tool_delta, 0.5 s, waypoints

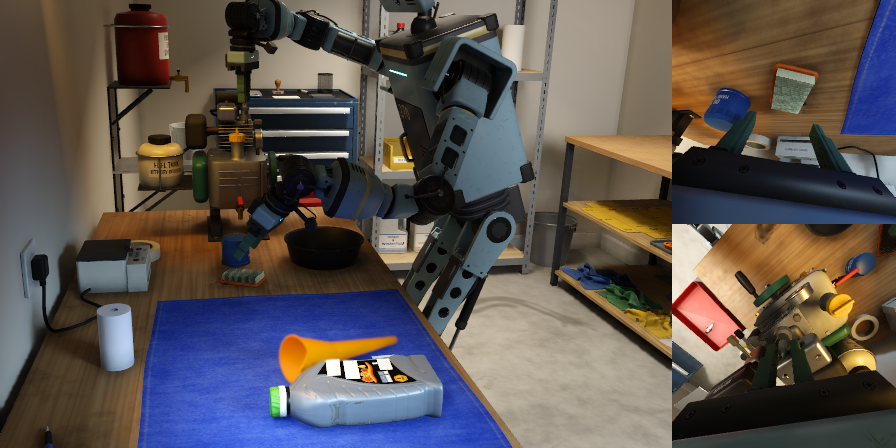R -238 215 1872, 0 100 1, -23 1 -97, 19. L -184 495 1461, -54 83 16, -28 0 -96, 75. Base. Camera 1353, 1 29 96, 100 -2 0

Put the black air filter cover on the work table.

R500500500500500498481 L500501499 B500500500
